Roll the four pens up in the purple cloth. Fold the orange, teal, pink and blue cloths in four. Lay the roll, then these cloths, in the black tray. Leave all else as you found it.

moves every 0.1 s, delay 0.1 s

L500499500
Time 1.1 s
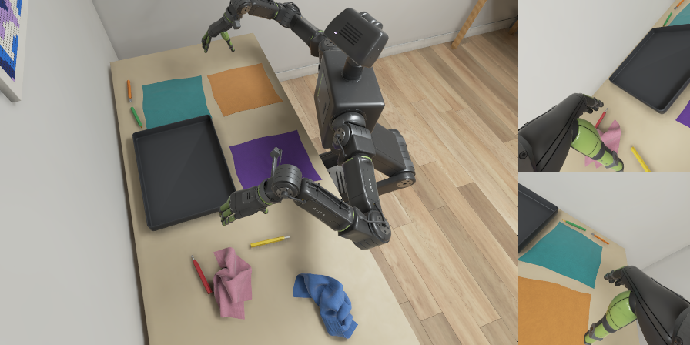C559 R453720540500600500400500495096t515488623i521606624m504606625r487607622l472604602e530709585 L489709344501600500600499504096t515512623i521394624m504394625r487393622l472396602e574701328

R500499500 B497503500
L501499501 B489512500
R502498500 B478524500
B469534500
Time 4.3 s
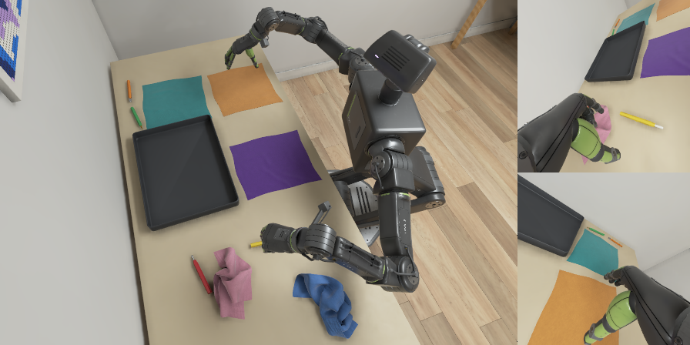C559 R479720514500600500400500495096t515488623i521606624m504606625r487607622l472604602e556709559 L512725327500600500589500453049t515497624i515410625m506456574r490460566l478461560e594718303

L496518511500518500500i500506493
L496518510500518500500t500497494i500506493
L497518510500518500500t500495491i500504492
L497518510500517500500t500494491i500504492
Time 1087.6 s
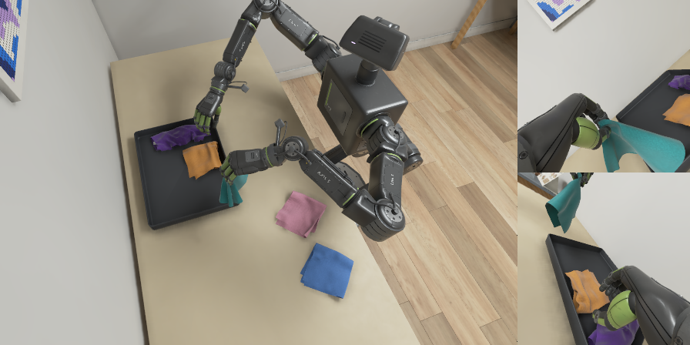C559 R449739446486595473455469416035t515522625i521572625m504572625r487573622l473574609e502667538 L478704374456590496589544509000t515458623i521442625m504443625r487449622l472446609e579689330

hold
R501499497501497500500t500498500i500502500m500502500r500502500l500502500
R501499493503494500500t500495500i500505500m500505500r500504500l500505500
R500499490505491499500i500504500r500504500
R500500488505489498500t500495500i500505500m500505500r500505500l500505500
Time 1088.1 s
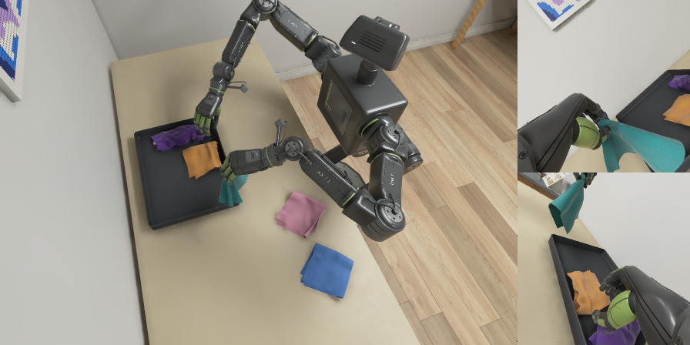C559 R450739445487596474458471414039t515520625i521574625m504574625r487575622l473577609e501669538 L478704374456590496589544509000t515458623i521442625m504443625r487449622l472446609e579689330

R501502487505488498500t500496500e486522491
R501503486506488498500t501495500i500505500m500504500r500505500l500504500e487518487
R501504486506488498500m500504500l500503500
R501505487506488499500t500495500i500505500m500505500r500505500l500505500
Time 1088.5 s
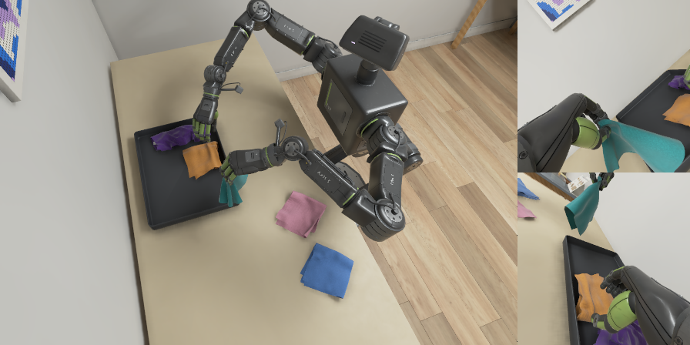C559 R450740438495598482475482405051t515514625i521580625m504580625r487581622l473583609e494679532 L478704374456590496589544509000t515458623i521442625m504443625r487449622l472446609e579689330

R502507488506488499500
R502508488506488499500t500496500i500504500m500504500r500504500l500504500
R502510490506489500500
R502512492506491500500t500497500i500503500m501503500r500503500l500502500
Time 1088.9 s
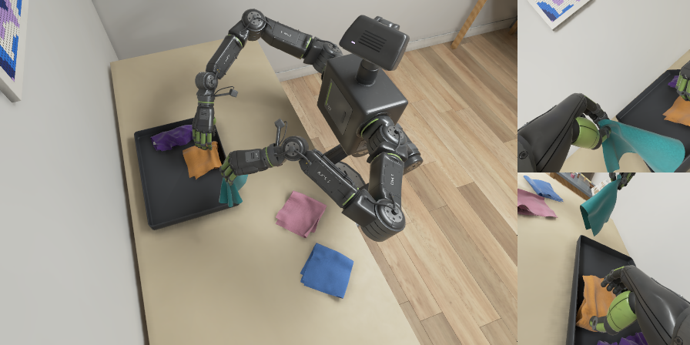C559 R450743433500600490491490401059t515510625i521584625m503584625r487585622l472587609e491682524 L478704374456590496589544509000t515458623i521442625m504443625r487449622l472446609e579689330

R502512494505492500500
R502513495504493500500t500498500
R501513497503495501500m500501500
R501512498502497501500
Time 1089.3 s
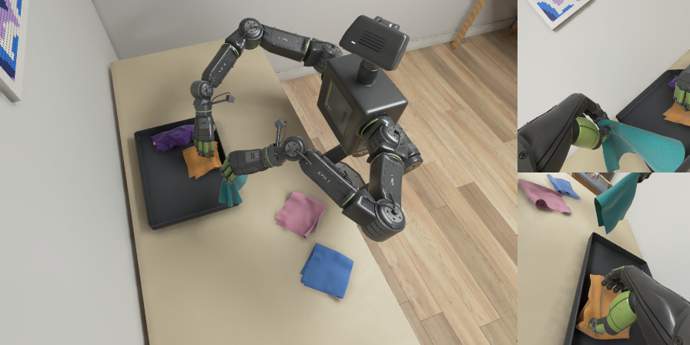C559 R451750430501600499505499400065t515507625i521587625m504587625r487587622l473589609e488686516 L478704374456590496589544509000t515458623i521442625m504443625r487449622l472446609e579689330

R501509500
R501507501
R500506501500500500500
R500507501
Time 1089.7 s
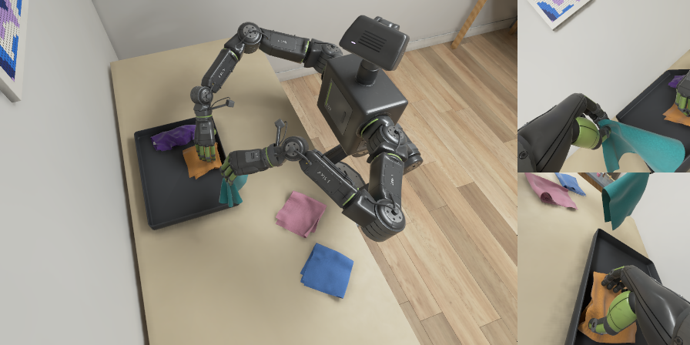C559 R451754430500600500506500400066t515506625i521587625m504587625r487587622l473589609e488688515 L478704374456590496589544509000t515458623i521442625m504443625r487449622l472446609e579689330

R501507501
R501506501
R501505501
R501504501
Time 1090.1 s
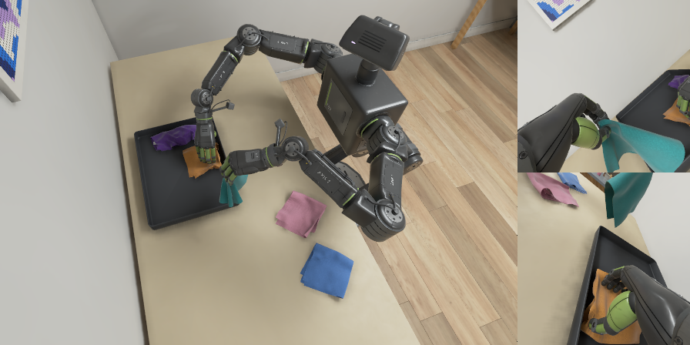C559 R451757430500600500507500400066t515506625i521587625m504587625r487587622l473589609e487690514 L478704374456590496589544509000t515458623i521442625m504443625r487449622l472446609e579689330

hold
hold
hold
R500499501 L500498501
R500495502m499501501 L499497502500501500500
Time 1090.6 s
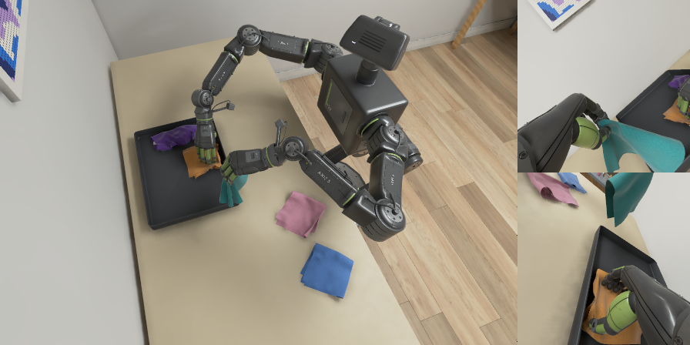C559 R451758430500600499506499400066t515506625i521587625m504587625r487587622l473589609e487690515 L478704374456590496589544509000t515458623i521442625m504443625r487449622l472446609e579689330

R501490502 L498495503
R501485502499501500500 L496494504500502500500
R501483502 L495494504500503500500
R501482503498502500500m501499500 L493495505499503500500
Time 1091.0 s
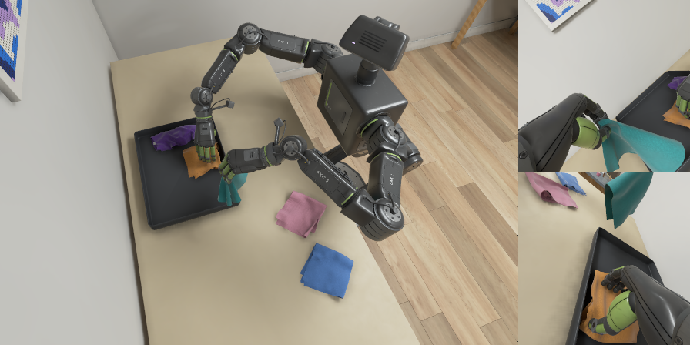C559 R451753430500600499506499400066t515506625i521587625m503588626r487587622l473589609e488687516 L476702375456590497590544506000t515458623i521442625m504443625r487449622l472446609e578688331

R501482503498502500500 L490496506499503500500
R501482505497503500500t500501500i500499500r500496500l500498500 L487497507500504500500
R501482508496504500500r501500500l500501500 L482499508500505501500
R501483512495504500500t500500499r500500499 L478499509500506501500
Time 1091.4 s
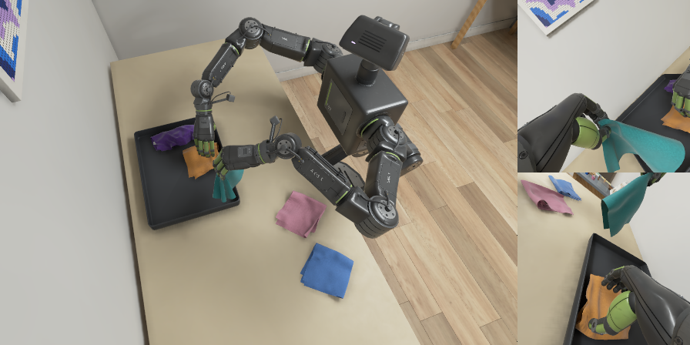C559 R451746432500600495502495400066t515507625i521587625m504587626r487586622l473586610e489684521 L471701377456590499590544501000t516458623i521442625m504443625r487449622l472446609e573688333

R500485515494504500500t500501500m500499499r500501500l500502499 L477500510500506501500
R500487517493505500500i500499500l499501499 L477500511500506501500
R501488517493505500500l499503499 L476500510500506501500
R501489518494505500500t500502500r500499500l499502499 L476500510500505501500
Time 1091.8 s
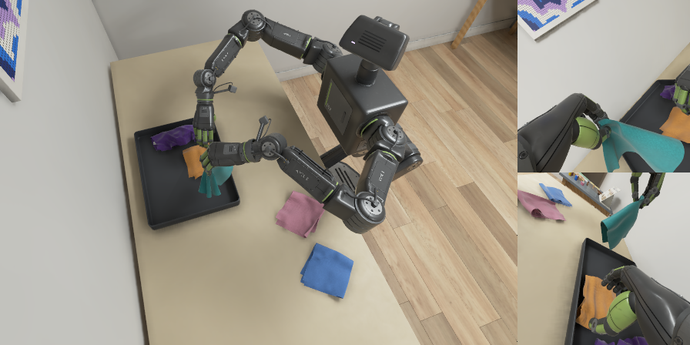C559 R451741437499599487496487401064t515507624i521586625m504586625r488587622l474585610e492683529 L462702381456590503589544494000t516458623i521442625m504443625r487449622l472446609e566688336

R501490518494504500500t500506500i500497500m500499500 L477500509500505502500
R501490517493504501500t500499500i500499500m500500501r500499500 L477500509500505502500
R501490517493505501500t500499500m500498500 L476500509500505501500e482499513
R501491517494505500500t500499500r500499500l499503499 L476501510501505501500
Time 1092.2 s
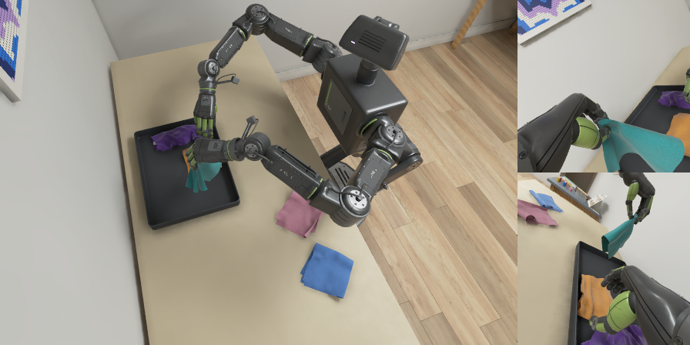C559 R451736444497597478490477403059t515511625i521584625m504586625r488586622l474584611e495684540 L451702385455589506588546487000t516458623i521442625m504443625r487449622l472446609e558689340

R502493516494505500500 L478500509500504502500
R502493515494505501500i500499500r500499500l499502499 L479501508500504502500
R502493514495504501500l499503499 L481501507500503501500
R502493512496504501500t500501500r500499500 L483502507500503501500
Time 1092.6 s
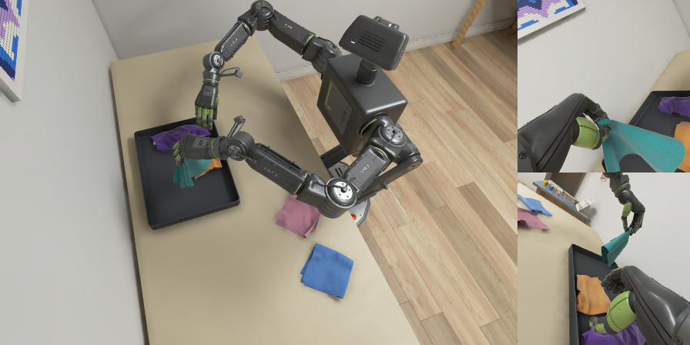C559 R451733451494595469482468407060t515509625i521584625m504584625r488585622l474583611e500686550 L441703390454588510586547481000t516458623i521442625m504443625r487449622l472446609e550690347

R503493511496504501500m500499500 L483502506500503501500
R503494511495504501500i500499500m499500500l499503498 L483503506501502501500
R502494511495504501500m500499500l499503498 L484503506501502502500
R503494511496503501500m500500501r500499500l499503498 L484504506500503502500
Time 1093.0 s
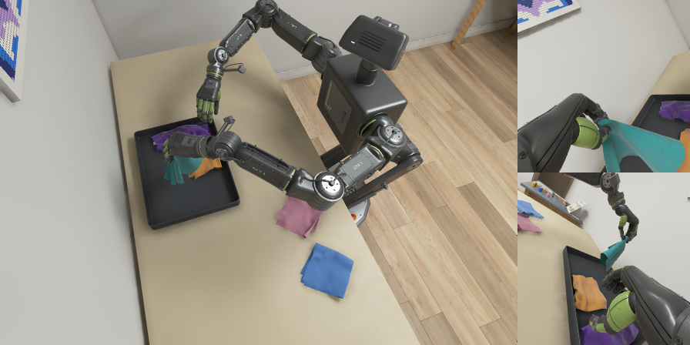C559 R452731457490592462477461411059t515510625i521583625m504584625r488584622l474583611e506689558 L431705394454588513585548477000t516458623i521442625m504443625r487449622l472446609e542692354

R503494511496503501500m500499500l499503498 L484504506500503501500
R503494511495504501500t500501500i500499500m499500500l499503498 L483505506500502501500
R503495511495504501500m500499500l499503498 L484506506500502501500
R503496511496504502500l499503498 L484506506501502502500
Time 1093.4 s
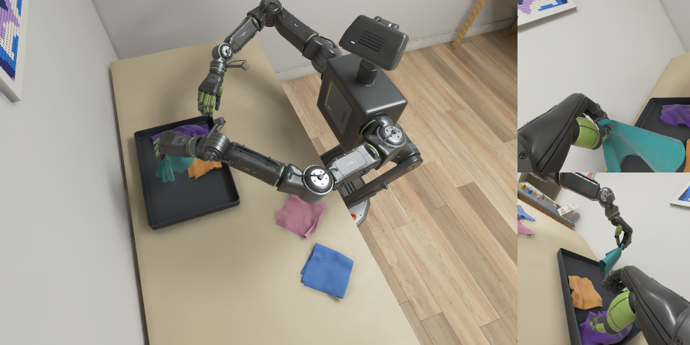C559 R452729462487589456472454416058t515510624i521582625m504583625r488583622l474582611e511691564 L424707397453587515583549474000t516458623i521442625m504443625r487449622l472446609e536695362

R503496510496504502500l499503498 L484506506
R504496510496504502500l499503498 L485507505500501501500
R504497508497504501500l499503498 L489505504500501501500
R503498506498503501500l499503498 L493503503
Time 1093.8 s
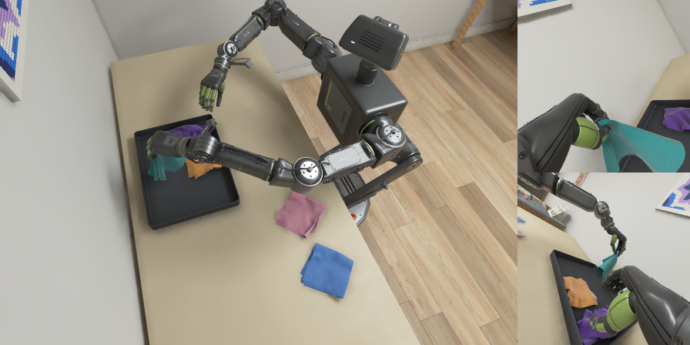C559 R453727466482586452469449420057t515511624i521582625m504583625r488583622l474582611e514694568 L417710399452586516582551472000t516458623i521442625m504443625r487449622l472446609e532697369

Rl499503498 L497501501500500501500
Rl499503498
Rl499504498
Rl499504498
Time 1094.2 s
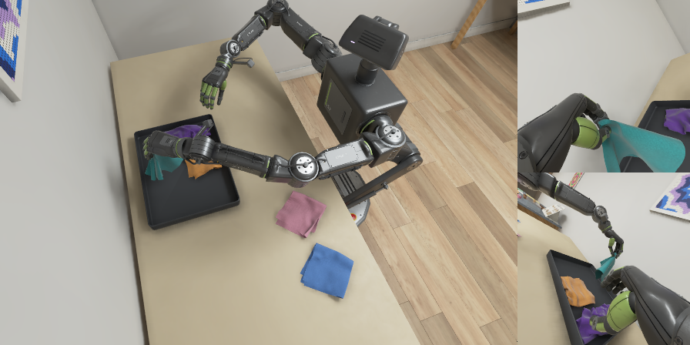C559 R453727467480585451468447422057t515511624i521582625m504583625r488583622l474581611e516694569 L415711400452586517581551472000t516458623i521442625m504443625r487449622l472446609e530698373

Rl499504498
Rl499503498
Rl499503498
R502499499l499503498 L502498499
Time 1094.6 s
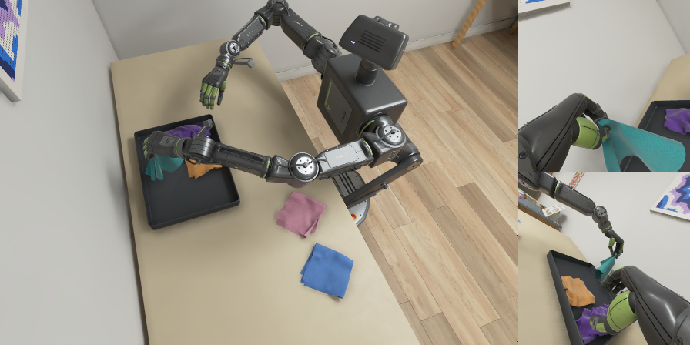C559 R453727467480585451468447422057t515511624i521582625m504583625r488583622l474581611e516694569 L415711400451586517581551472000t516458623i521442625m504443625r487449622l472446609e530698373

Rl499504498
Rl499504498
Rl499504498
Rl499503498
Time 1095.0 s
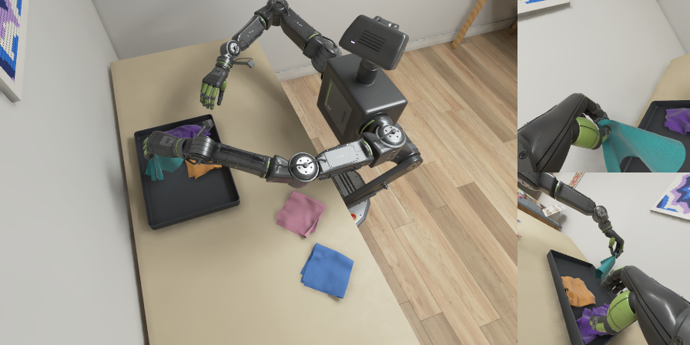C559 R453727467480585451468447422057t515511624i521582625m504583625r488583622l474582611e516694569 L415711400451586517581551472000t516458623i521442625m504443625r487449622l472446609e530698373

Rl499503498
Rl499503498
Rl499504498
Rl499504498
Rl498504498 L502499499
Rl499504498 L502501497
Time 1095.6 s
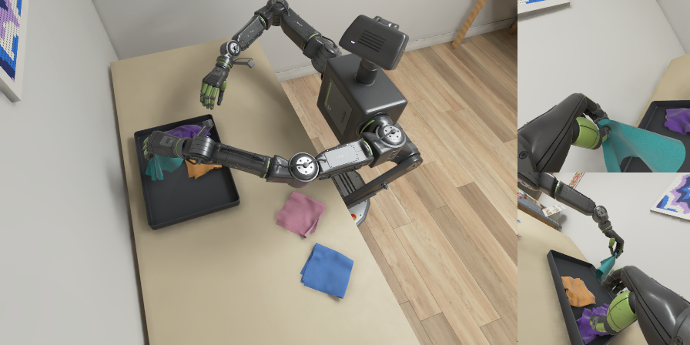C559 R453727467480585451468447422057t515511624i521582625m504583625r488583622l474581611e516694569 L415711400451586517581551472000t516458623i521442625m504443625r487449622l472446609e530698373

Rl499503498 L503504494
Rl499503498 L504506491500499500500
Rl499503498 L504507489
Rl499504498 L504508489
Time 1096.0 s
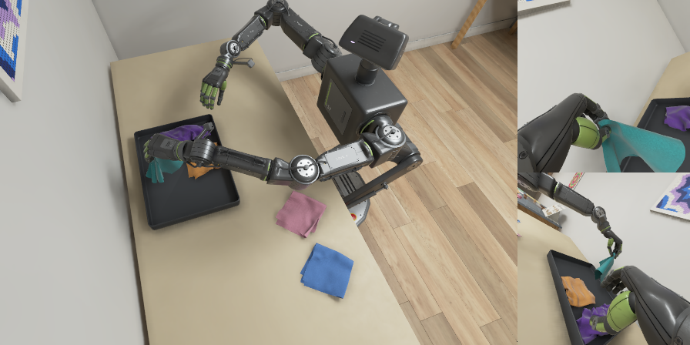C559 R453727467480585451468447422057t515511624i521582625m504583625r488583622l474581611e516694569 L415713398451586516581551472000t516458623i521442625m504443625r487449622l472446609e531699371

Rl499504498 L505509491
Rl499504498 L506510492501499501500
Rl499503498 L507509493e508503487
Rl499503498 L510508496500500502500e508504485
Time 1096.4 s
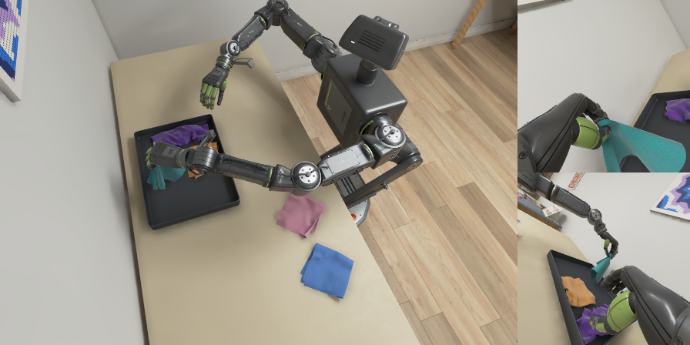C559 R453727467480585451468447422057t515511624i521582625m504583625r488583622l474582611e516694569 L416717394451586516581552473000t516458623i521442625m504443625r487449622l472446609e533702367

Rl499503498 L512506497500500503500e510507483
Rl499504498 L514507497501500502500e512507482
Rl499504498 L514504497501500503500e512503483
Rl499504498 L514504497501500503500
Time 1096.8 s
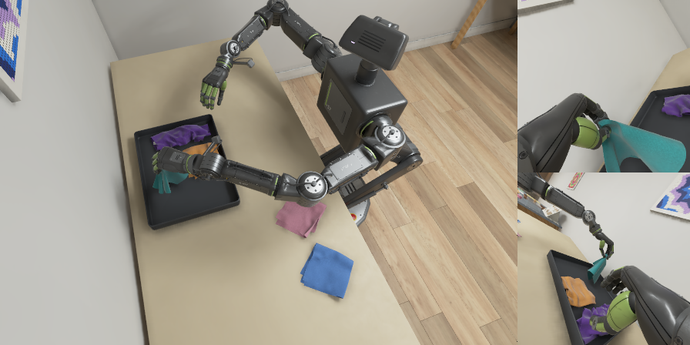C559 R453727467480585451468447422057t515511624i521582625m504583625r488583622l474581611e516694569 L421721392448584516580554474000t516458623i521442625m504443625r487449622l472446609e537704359

Rl499504498 L515505497501500503500
Rl499503498 L515504497502501504500
Rl499503498 L515504497502501504500
Rl499503498 L515504497501500503500
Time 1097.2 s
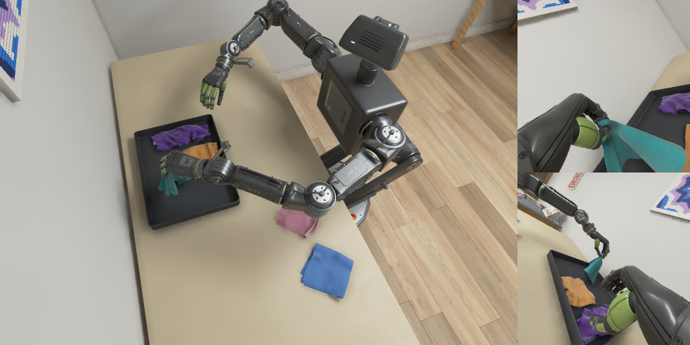C559 R453727467480585451468447422057t515511624i521582625m504583625r488583622l474581611e516694569 L427724391443580519576560475000t516458623i521442625m504443625r487449622l472446609e545707350

Rl499504498 L514505497501500503500
Rl499504498 L514506497501500503500
Rl499504498 L514506497501500503500
Rl499504498 L514505497501500503500
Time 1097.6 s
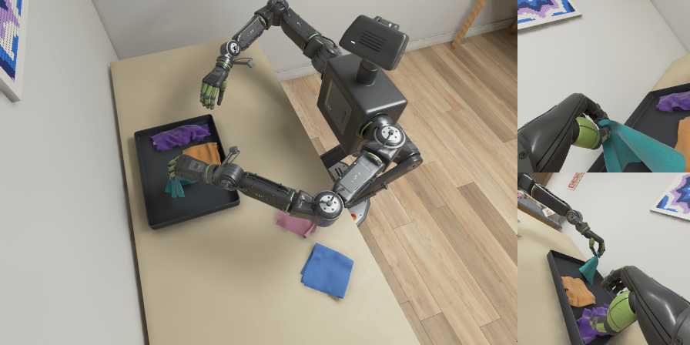C559 R453727467480585451468447422057t515511624i521582625m504583625r488583622l474581611e516694569 L432726390440577520573563476000t516458622i521442625m504443625r487449622l472446609e550711345

Rl499503498 L514506497501500504500
Rl499503498 L514506497501500504500
Rl499503498 L514507497501500503500
Rl498504498 L514506497501501503500
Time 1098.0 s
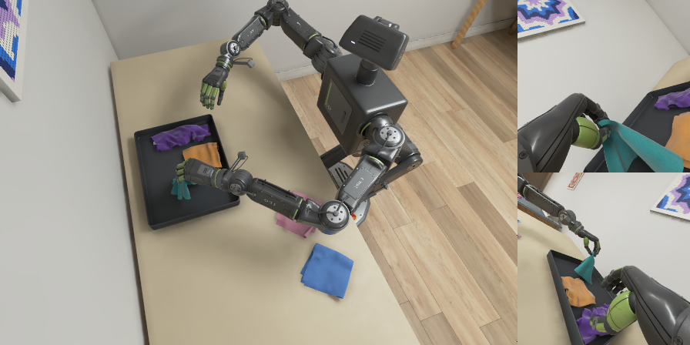C559 R453727467480585451468447422057t515511624i521582625m504583625r488583622l474581611e516694569 L438729389436574521570567477000t516458622i521442625m504443625r487449622l472446609e556718342

Rl498504498 L513506497501501503500
Rl499504498 L513506497501500503500
Rl499503498 L513508497501500503500
Rl499503498 L513508497501500503500
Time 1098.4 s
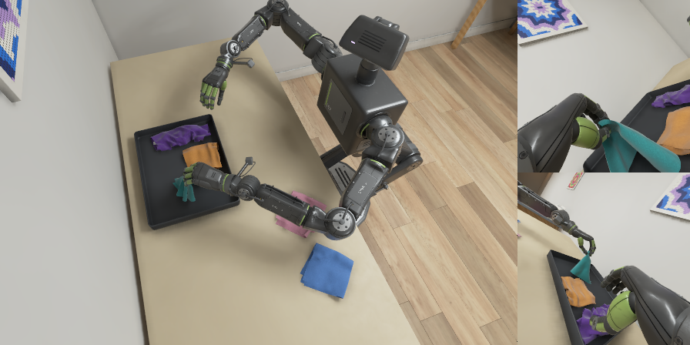C559 R453727467480585451468447422057t515511624i521582625m504583625r488583622l473582611e516694569 L442732388433571522567570477000t516458622i521442625m504443625r487449622l472446609e560722340

Rl499503498 L513507497501500503500
Rl499504498 L513507497501500503500
Rl499504498 L512506497501500503500
Rl499504498 L510504498501500502500
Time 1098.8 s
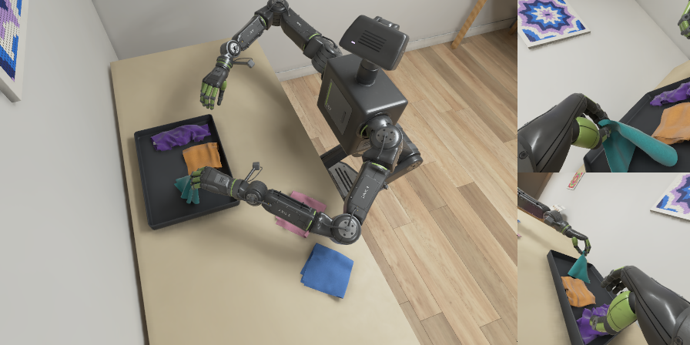C559 R453727467480585451468447422057t515511624i521582625m504583625r488583622l474581611e516694569 L448736386430567523564574479000t516458622i521442625m504443625r487449622l472446609e567731339

Rl499504498 L507502499
Rl499503498 L503501499500500501500
Rl499503498
Rl499503498 L501499500
